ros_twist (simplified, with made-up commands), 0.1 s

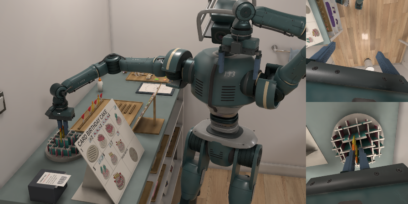R 377 -636 114, -1 0 -100, 35 -94 0, 13. L 314 161 540, 0 0 -100, 0 100 0, 110. Base. Camera 1517 575 1001, -77 -48 -42, -53 85 -1

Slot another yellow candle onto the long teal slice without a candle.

right_twist: {linear: {x: -0.008, y: -0.006, z: 0.156}, angular: {x: 0.00, y: 0.00, z: 0.00}}
right_gripper: {position: 0.013}
left_twist: {linear: {x: 0.000, y: 0.000, z: 0.000}, angular: {x: 0.00, y: 0.00, z: 0.00}}
left_gripper: {position: 0.110}
cmd_vel: {linear: {x: 0.000, y: 0.000}, angular: {z: 0.00}}
